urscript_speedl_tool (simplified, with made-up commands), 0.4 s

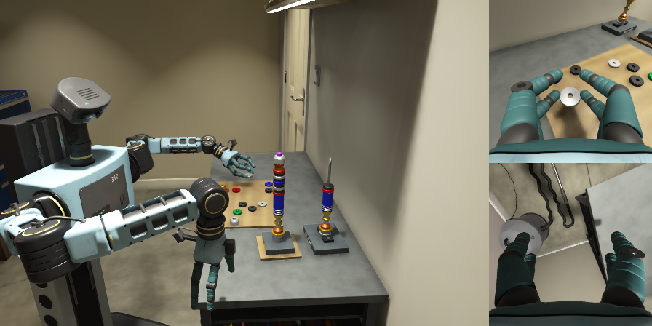R -81 550 658, 0 100 0, 31 0 95, 112, tips 19 -66 131, 19 66 131, -19 66 131, -19 -66 131. L 8 579 1398, 80 40 -45, -49 0 -87, 22, tips 19 20 130, 19 -18 130, -19 -24 131, -19 23 131. Base. Camera 658, -1 36 93, 100 2 0

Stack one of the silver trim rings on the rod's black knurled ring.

right: speedl(in_tool([0.000, 0.000, 0.000, 0.00, 0.00, 0.00]), a=5)
right: rq_move(0)
right: set_thumb([0.000, 0.000, 0.000])
right: set_index([0.000, 0.000, 0.000])
right: set_middle([0.000, 0.000, 0.000])
right: set_ring([0.000, 0.000, 0.000])
left: speedl(in_tool([0.188, 0.097, 0.106, -0.10, 0.00, 0.05]), a=5)
left: rq_move(203)
left: set_thumb([0.000, 0.000, 0.000])
left: set_index([0.000, 0.000, 0.000])
left: set_middle([0.000, 0.000, 0.000])
left: set_ring([0.000, 0.000, 0.000])
set_base([0.000, 0.000, 0.000])
